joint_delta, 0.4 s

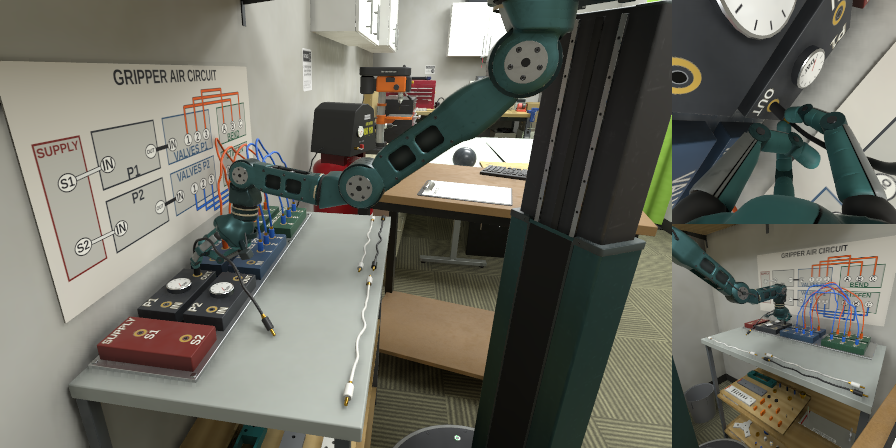R joints 35 43 54 7 -92 -22, 629 -309 929, 74 -11 -67, 64 -20 74, 17, tips 0 29 105, 9 5 150, -10 6 150. Torso joints 727. Base. Camera 588 579 1350, -29 -89 -36, -95 31 0

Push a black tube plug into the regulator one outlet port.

R499498530498460507485t500500501i487493492m514492492 T499 B500500500
